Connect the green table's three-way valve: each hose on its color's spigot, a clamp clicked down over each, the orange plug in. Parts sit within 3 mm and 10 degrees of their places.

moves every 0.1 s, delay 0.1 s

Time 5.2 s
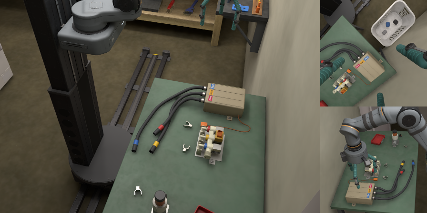C547 R565674532500600500524500597128e507588536

hold
R500502500
R500508500e500508500
R500515500e500516500
R500522500e500521500
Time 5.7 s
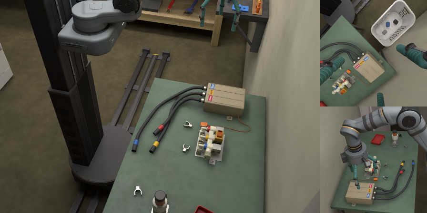C547 R565676532500600500524500597128e507590536

R500526500e501522500
R500527500e501522500
R500522500e500521500
R500519500e499520500
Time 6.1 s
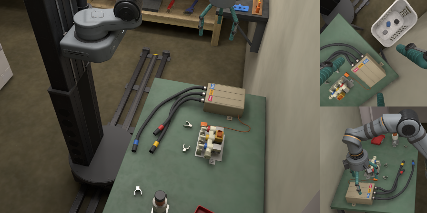C547 R565687532500600500524500597128e508599536

R500519500e499521500
R500520500e500521500
R500522500e500521500
R500521500e500521500
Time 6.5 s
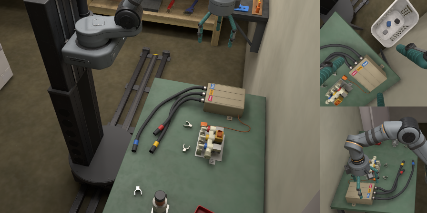C547 R565696532500600500524500597128e508608536

R500518500e500521500
R500514500e499521500
R500508500e499513500
hold
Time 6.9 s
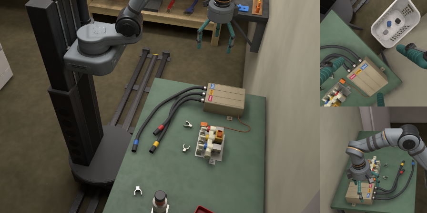C547 R565703532500600500524500597128e507617536

hold
hold
hold
R498503496500503500460
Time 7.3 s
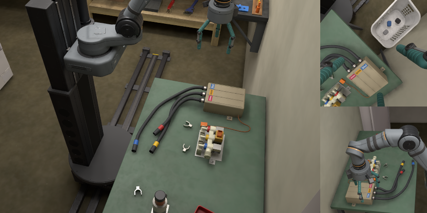C547 R565703532500600500524500597128e507618536

R495507489500505500460
R492513479500508500460
R488519470500511500460
R485523463500512500460
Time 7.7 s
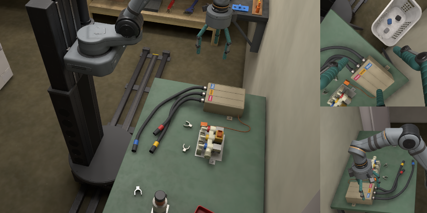C547 R562707526500600500533500594110e506617534

R484524461500512500460
R484525460500512500460
R484525460500512500460
R483525460500512500460
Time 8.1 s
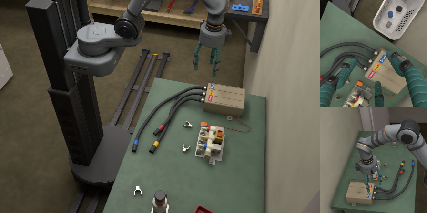C547 R556717509500600500549500587074e506617526

R483525460499512500460
R483524460499512500463
R484525460499512500500
R484525460500512500500
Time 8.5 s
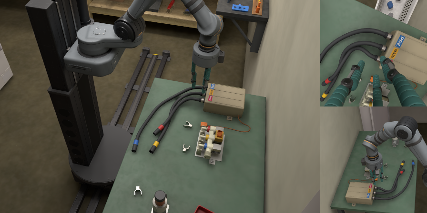C547 R548728492500600500564500577038e507619516

R484525461500512500500
R483524460499512500500
R484523462499512500500
R486521466499512499500
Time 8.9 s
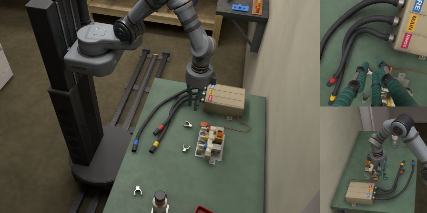C547 R542739475499600500577500564024e508624503

R489518473500511499500
R493515483500509500500
R496513492499507500500
R499510498499504500500
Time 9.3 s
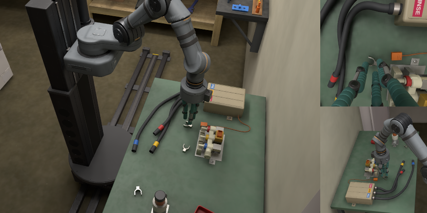C547 R538746465500600501586500552024e509629492

R500507500
R501504499
hold
R500500500
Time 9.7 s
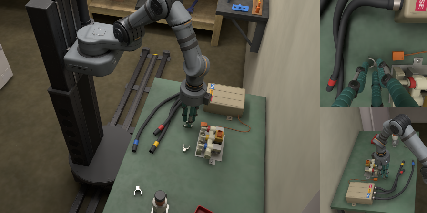C547 R538749464500600500587500550024e510631491

hold
hold
R500505500
R500509500
R500512500500499500500
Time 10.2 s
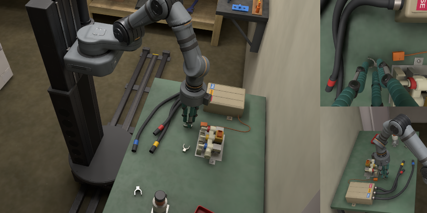C547 R537750465500600500587500550024e510631491

R501511500
R500509501
R500505500
R500502500
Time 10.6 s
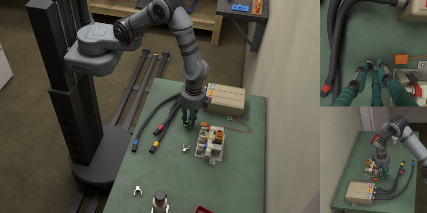C547 R538755465500600500586500550024e512634489

hold
hold
R500500500500500500489
hold
hold
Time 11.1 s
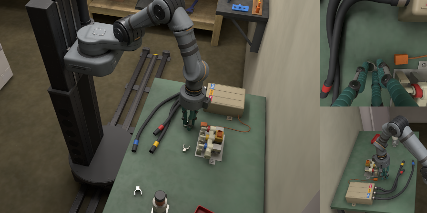C547 R538755465500600500586500550020e512634489

hold
hold
hold
R500495500500500500492
R500490500
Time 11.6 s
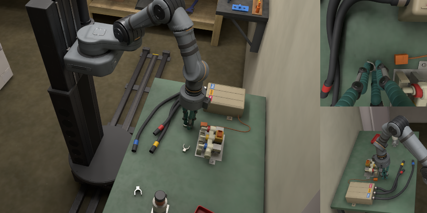C547 R538755464500600500586500550015e512634489

R500487502500501500500
R500486505500503500500
R499491511500507500500
R499498517500510500500
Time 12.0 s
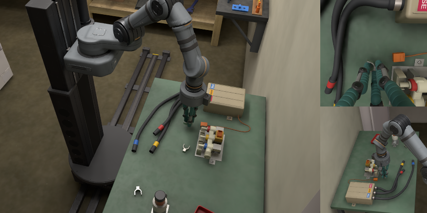C547 R538750465500600500587500549014e510631492

R499502518500511500500
R499504516500512501500
R499509510500509501500
R499513505501506500500
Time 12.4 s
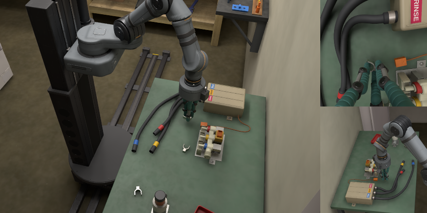C547 R537750472500600500594500534014e510629497

R500513501
R500509500500501500500
R500504500
hold
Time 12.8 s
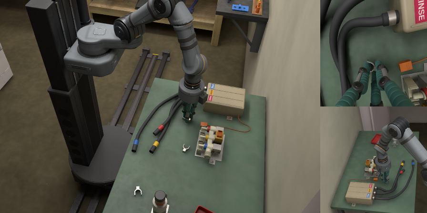C547 R537755473500600500596500529014e512632495

R500501500
hold
R500501500500500500510
hold
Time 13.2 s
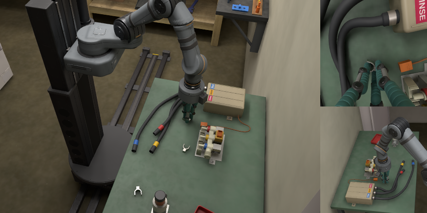C547 R537755474500600500596500529014e512632495

hold
hold
hold
hold
R500496500500500500514
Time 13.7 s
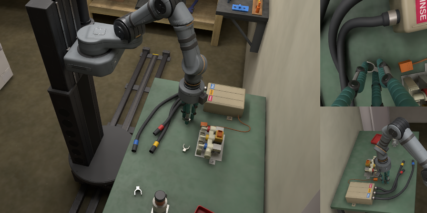C547 R537755474500600500596500529024e513632495

R500491500500501500500
R498488499500503499500
R496487498500506498500
R491490496500511497500
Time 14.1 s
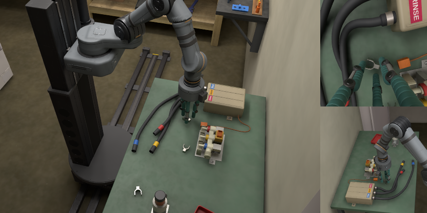C547 R536751473501600500597499526039e511630497

R485494494500515496500
R481496491500517495500
R478496490500518495500
R478496490501518496500
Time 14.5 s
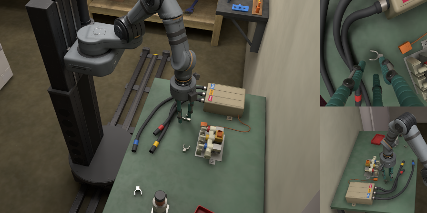C547 R530748470507600499600493504038e504626496

R478496491501518496500
R478496491500518496500
R477495490500518495500
R477496491500517495500
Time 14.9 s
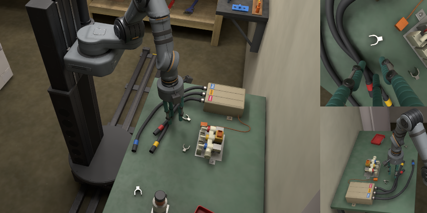C547 R520747466513599497596486477038e496623494

R478496490500517496500
R478496491500518496500
R478496490500518496500
R481497492501517496500
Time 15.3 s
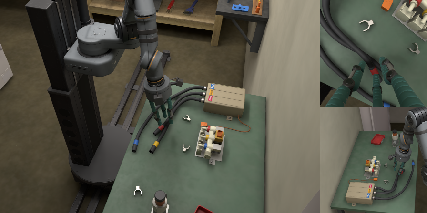C547 R511745462519598493586479452038e488621494

R485498494501517496500
R491503496500515496500
R495508498500511497500
R498509500500506499500
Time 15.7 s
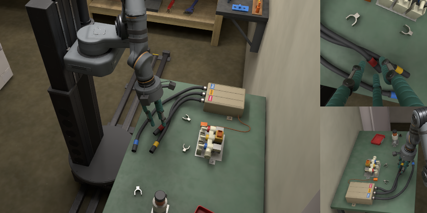C547 R506745460524596488571475434038e482621495

R500507499
R500504499
hold
R500500501
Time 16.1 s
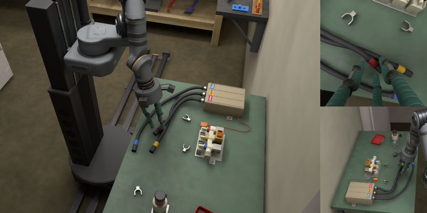C547 R505747459524596488568475432038e482624494

hold
hold
hold
R500505500
R500509500
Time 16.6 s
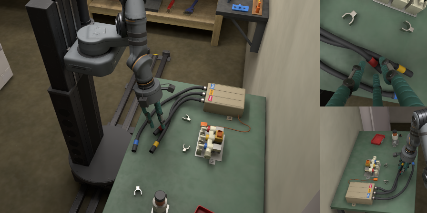C547 R505747460523596488568475432038e482624495

R501512500
R501511500
R500509500
R500505500
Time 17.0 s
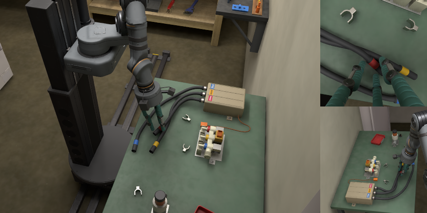C547 R506752460523596488569475432038e483627493

hold
hold
R500500500500500500480
hold
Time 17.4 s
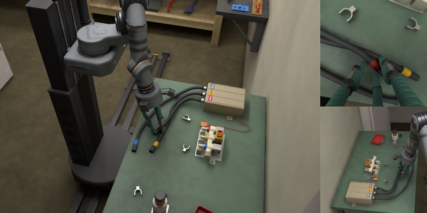C547 R506753460523596488569475432038e483629493

hold
hold
hold
hold
